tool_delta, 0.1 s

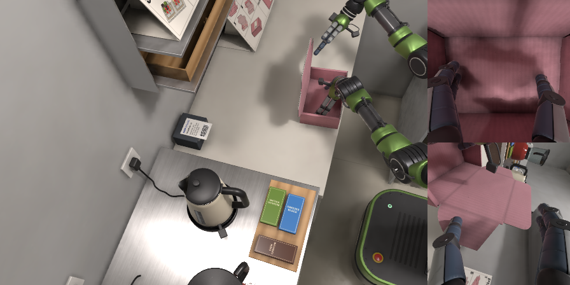R 234 1176 987, -68 18 -71, 13 -93 -36, 126, tips 0 -75 146, 12 74 146, -12 74 147. L 239 1366 852, -39 91 11, 36 4 93, 126, tips 0 75 146, 12 -74 146, -12 -74 147. Base. Camera 1386, -14 88 45, 99 16 0

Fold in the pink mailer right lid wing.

R500500499500500500500t500501500i500500500m500500500 L495500514500500500500t500499500i500500501m500500500 B500500500
